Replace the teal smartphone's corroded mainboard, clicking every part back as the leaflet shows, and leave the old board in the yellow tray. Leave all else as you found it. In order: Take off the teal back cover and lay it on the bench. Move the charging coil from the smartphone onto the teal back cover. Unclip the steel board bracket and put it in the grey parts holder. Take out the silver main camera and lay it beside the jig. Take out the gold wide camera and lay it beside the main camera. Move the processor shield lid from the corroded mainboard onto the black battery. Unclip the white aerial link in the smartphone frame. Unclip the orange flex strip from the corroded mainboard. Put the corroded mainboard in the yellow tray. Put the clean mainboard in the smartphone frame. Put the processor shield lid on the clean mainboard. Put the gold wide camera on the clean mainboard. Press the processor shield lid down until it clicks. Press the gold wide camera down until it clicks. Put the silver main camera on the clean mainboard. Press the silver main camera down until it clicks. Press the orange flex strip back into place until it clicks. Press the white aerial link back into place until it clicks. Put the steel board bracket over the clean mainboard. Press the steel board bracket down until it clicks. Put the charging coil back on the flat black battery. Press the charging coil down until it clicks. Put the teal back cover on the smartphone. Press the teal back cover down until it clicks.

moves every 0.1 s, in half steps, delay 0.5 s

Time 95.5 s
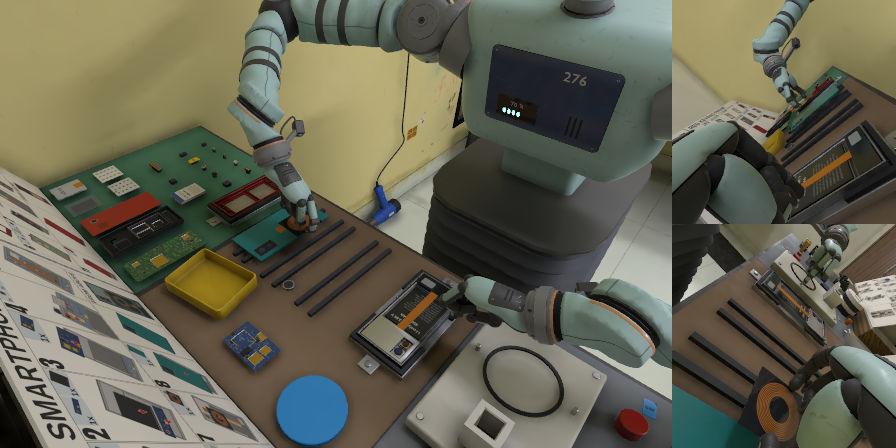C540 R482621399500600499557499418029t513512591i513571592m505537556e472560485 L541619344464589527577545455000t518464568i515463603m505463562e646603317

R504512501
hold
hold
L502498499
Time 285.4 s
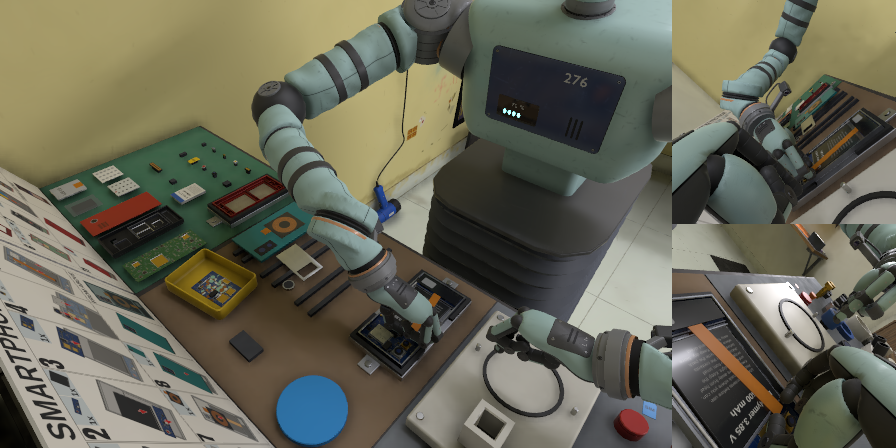C540 R526629343505600497583494444004t514527591i515551591m505537562e476579423 L551613328466590529575544450000t518463567i515460604m505463562e654582307

R501498504t500503499i500497499
Rm500500497
hold
Rm500500497
R501496502
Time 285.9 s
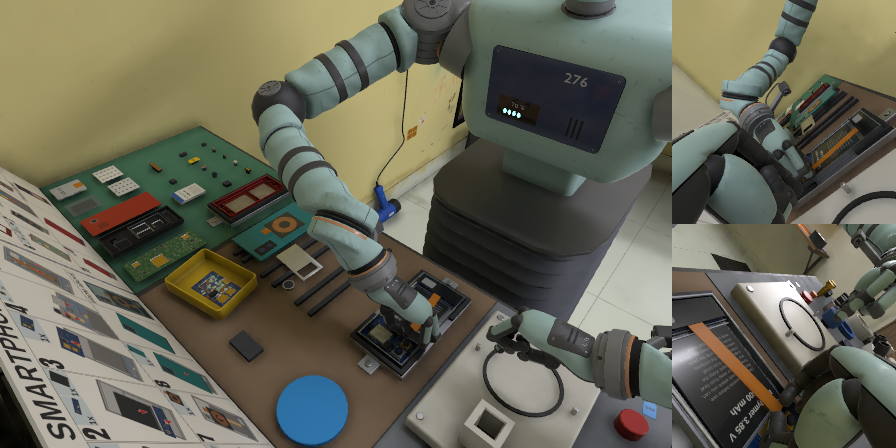C540 R526629343505600497583494444002t515529590i515549591m505537561e476579423 L551613328466590529575544450000t518463567i515460604m505463562e654582307

hold
R501496502
hold
R501496502
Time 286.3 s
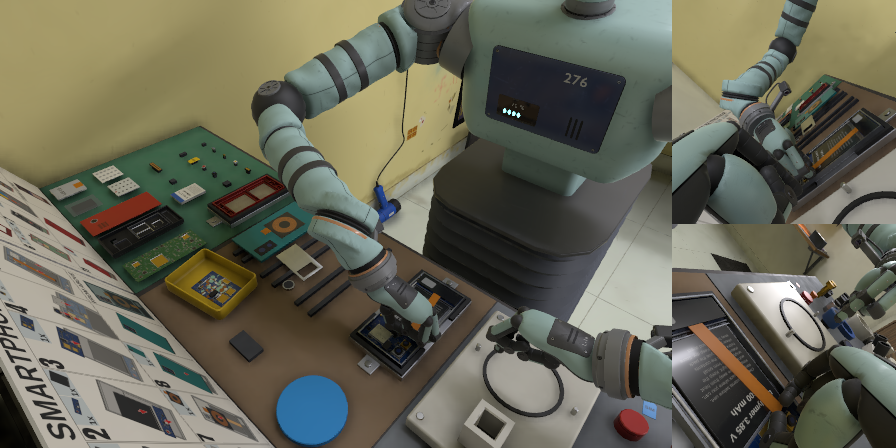C540 R526629343505600497583494444002t514529590i515549591m505537557e476579423 L551613328466590529575544450000t518463567i515460604m505463562e654582307

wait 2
R499496504500502500500
R495494506500504500500
R493494506500508500500
R493496506500510500500
R492498509500510500500
R492498509498510501500
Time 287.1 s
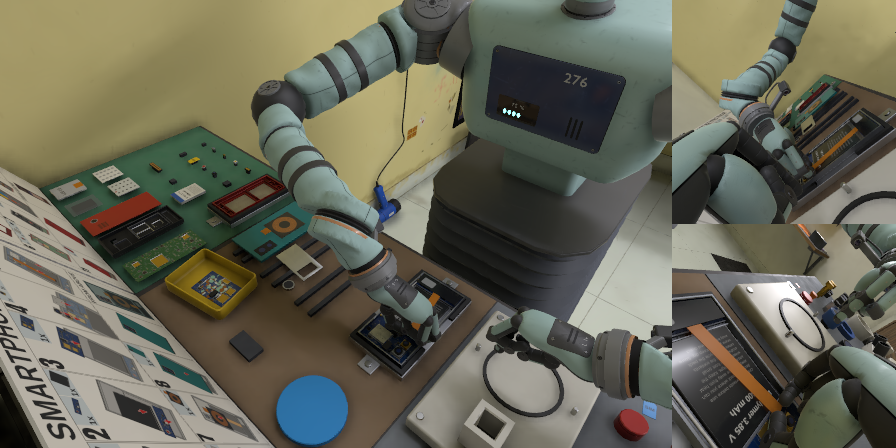C540 R526629343505600497583494444001t514529590i515549592m505537556e476579423 L551613328466590529575544450000t518463567i515460604m505463562e654582307

R491496507498510501500
R491496507499510498500
R494498508500508500500
R495500506500508500500
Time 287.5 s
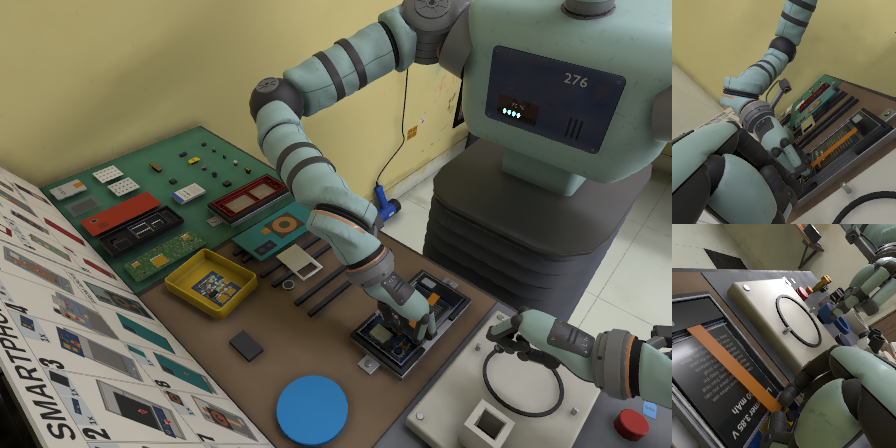C540 R525628344505600497579494439001t514529590i515549592m505537556e475578425 L551613328466590529575544450000t518463567i515460604m505463562e654582307

Rt501502499
hold
hold
R499498504500502500500m500500501
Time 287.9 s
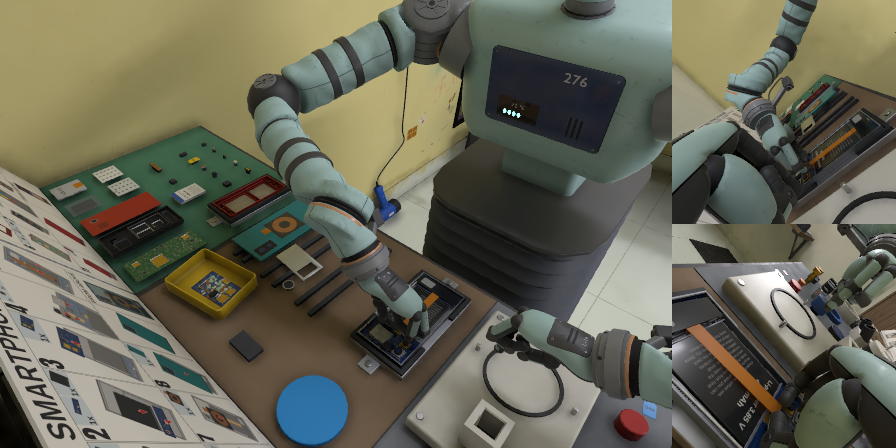C540 R523628345505600496575494434001t514529590i515549592m505537556e474578427 L551613328466590529575544450000t518463567i515460604m505463562e654582307

R499498504500504500500
R501498504500504500500
hold
hold
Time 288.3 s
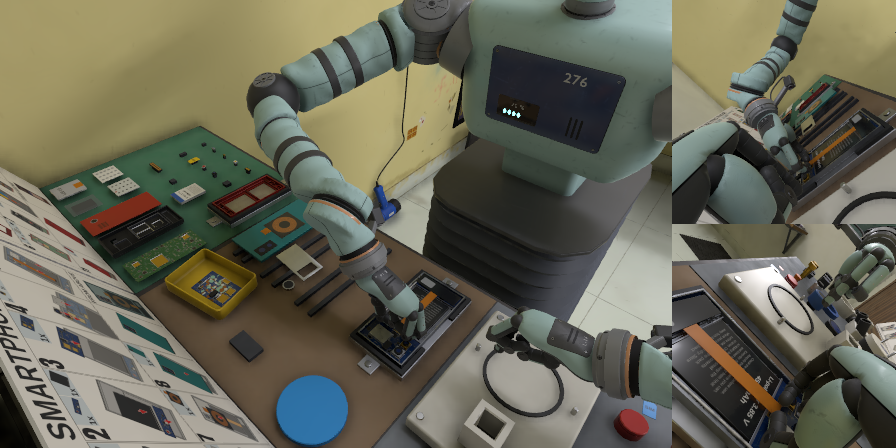C540 R523629345505600496572494431001t514529590i515549592m505537556e473578428 L551613328466590529575544450000t518463567i515460604m505463562e654582307

Rt500501500
Ri500499500
Rt500499500i500501500
Rt500498500i500502500
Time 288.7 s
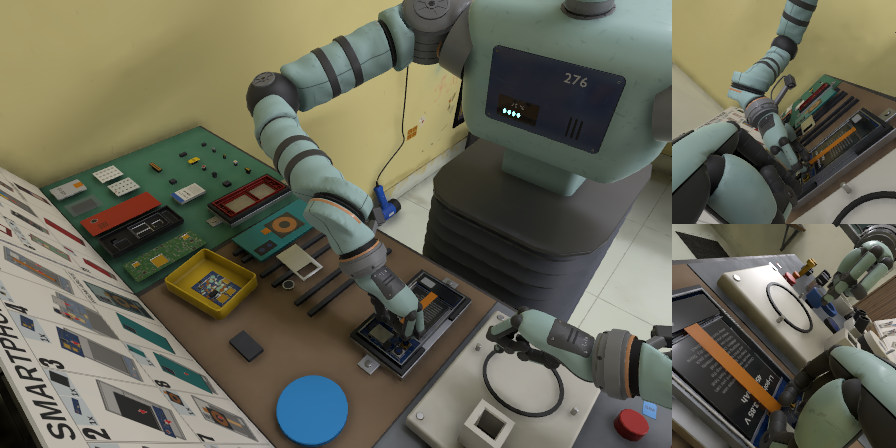C540 R522629346504600496571494430001t515529590i515549592m505537557e473578429 L551613328466590529575544450000t518463567i515460604m505463562e654582307

Rt500497500i500503500
R501498502
Ri499503500m500500502
Rm500500503
Rm500500504
Rm500500502
Rm500500502
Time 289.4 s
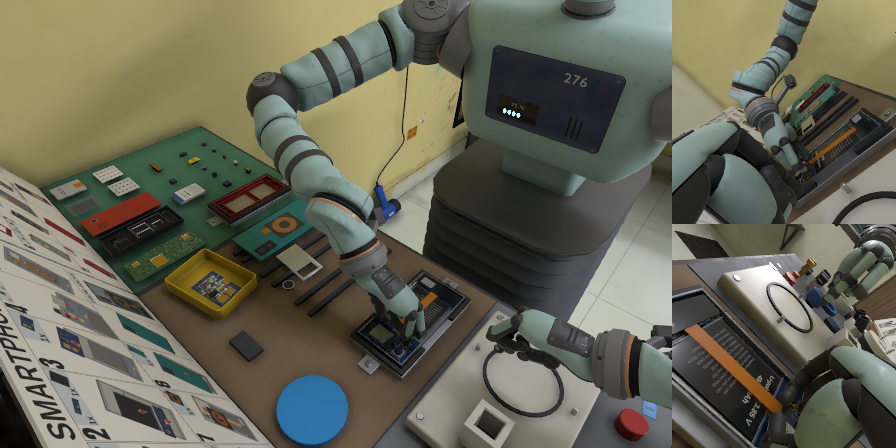C540 R522629346504600496571494430004t514527590i515551592m505537557e473578429 L551613328466590529575544450000t518463567i515460604m505463562e654582307

Rm500500502
hold
hold
R501492502
R499486502
